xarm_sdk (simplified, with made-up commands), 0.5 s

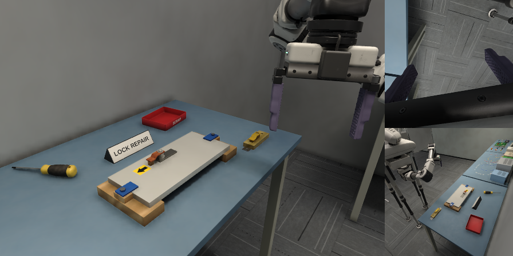R 351 323 280, -8 13 -99, -78 -62 -2, 110. Base. Camera 183 716 459, 68 -59 -43, -65 -76 1
arm.set_servo_cartesian([351.2, 322.9, 280.4, -178.8, 8.4, -51.2])
arm.set_gripper_position(850)
base.move(0.0, 0.0, 0.0)

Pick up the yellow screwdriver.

arm.set_servo_cartesian([351.1, 323.5, 280.2, -178.9, 8.3, -51.2])
base.move(8.3, 90.5, 0.0)
